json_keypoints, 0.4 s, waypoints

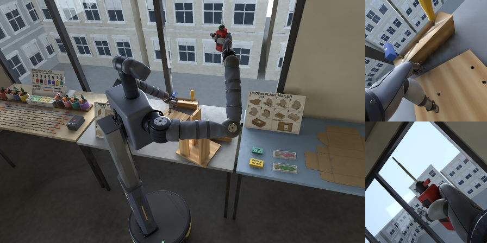R 549 -48 1693, -15 99 8, 95 13 28, 0, tips 24 33 125, 21 47 113, 6 33 95, -8 32 95, -26 44 104. L 522 477 847, -16 -10 -98, -85 -49 19, 96, tips 15 12 123, 21 -106 124, 4 -106 125, -13 -107 122, -28 -104 102. Base. Camera -269 -996 2225, 38 63 -67, 82 -57 -8
{"right": {"points": [567.9, -166.5, 1684.3, 539.9, -49.6, 1690.5, 559.0, -47.0, 1696.1], "thumb": [23.7, 33.3, 124.6], "index": [20.6, 46.9, 112.5], "middle": [5.5, 33.0, 94.6], "ring": [-7.9, 32.1, 94.5], "little": [-26.2, 43.5, 104.0]}, "left": {"points": [541.7, 489.2, 964.6, 473.0, 448.9, 857.8, 571.7, 505.8, 835.8], "thumb": [14.7, 12.3, 122.9], "index": [21.1, -105.6, 123.9], "middle": [3.6, -106.2, 125.3], "ring": [-12.7, -106.7, 121.7], "little": [-28.3, -104.4, 102.2]}, "base": [0.0, 0.0, 0.000]}

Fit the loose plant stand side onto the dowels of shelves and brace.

{"right": {"points": [566.7, -166.9, 1686.0, 539.3, -49.7, 1691.4, 558.4, -47.2, 1696.9], "thumb": [20.2, 53.7, 119.3], "index": [19.0, 31.9, 103.5], "middle": [6.1, 26.0, 77.7], "ring": [-5.9, 25.0, 84.7], "little": [-16.8, 35.7, 98.3]}, "left": {"points": [530.9, 484.1, 947.0, 462.3, 444.2, 839.9, 561.1, 501.1, 818.3], "thumb": [14.6, 13.4, 122.7], "index": [21.3, -106.0, 123.9], "middle": [3.6, -106.3, 125.3], "ring": [-12.9, -106.6, 121.6], "little": [-27.9, -104.3, 102.3]}}
